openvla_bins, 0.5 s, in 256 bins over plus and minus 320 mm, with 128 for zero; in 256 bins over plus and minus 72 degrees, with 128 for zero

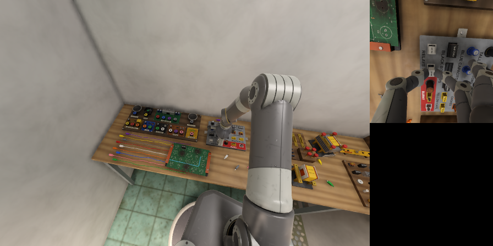R 243 116 1004, 1 57 82, 19 -81 56, 8, tips 0 -17 174, 30 95 176, 0 15 177, -30 95 177. Base. Head 26 53. Camera 929, 0 -59 -80

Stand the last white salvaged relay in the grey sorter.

128 129 130 128 128 128 0 128 128 128 128 128 128 128 128 128 128 128 128 128 128 128 128 128
